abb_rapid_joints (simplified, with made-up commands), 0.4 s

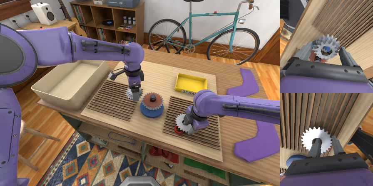R joints 126 64 43 132 -65 -82 -16, 377 -237 877, 0 0 -100, -98 -19 0, 39. L joints 134 0 37 84 -10 -71 -15, 524 28 971, 0 -1 -100, 98 20 0, 89. Torso joints 713. Base. Head 0 50. Camera 127 0 1431, 64 0 -77, 0 -100 0
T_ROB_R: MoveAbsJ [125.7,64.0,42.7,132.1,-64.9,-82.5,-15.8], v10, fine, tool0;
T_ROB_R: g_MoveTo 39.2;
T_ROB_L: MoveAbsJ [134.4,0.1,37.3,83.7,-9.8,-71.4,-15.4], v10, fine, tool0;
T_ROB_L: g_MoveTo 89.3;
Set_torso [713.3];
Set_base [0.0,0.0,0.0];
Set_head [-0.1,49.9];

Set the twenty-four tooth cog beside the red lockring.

T_ROB_R: MoveAbsJ [123.2,58.0,43.3,135.8,-68.4,-77.5,-8.4], v150, fine, tool0;
T_ROB_R: g_MoveTo 0.0;
T_ROB_L: MoveAbsJ [134.6,9.1,32.3,91.0,-16.6,-66.2,-21.1], v200, fine, tool0;
T_ROB_L: g_MoveTo 79.3;
Set_base [0.2,0.0,0.0];
